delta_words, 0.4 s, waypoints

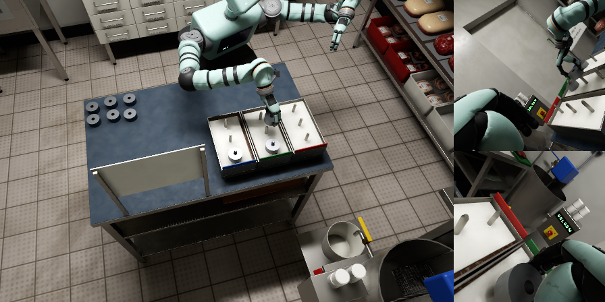R 181 1069 774, 0 100 1, 46 1 -89, 48, tips 13 9 105, 18 69 105, 3 69 105. L 439 959 1050, -13 90 -41, 29 43 85, 24, tips 12 -21 105, 18 -57 105, 4 -57 105. Base. Camera 2075, 0 87 50, 100 0 0

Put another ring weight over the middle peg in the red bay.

R right 130 down 7 away 20 ccw 17 close 15t502531493i499480496m501487497 L away 1 tipaway 0t500499500i500500500m500500500 B500500500
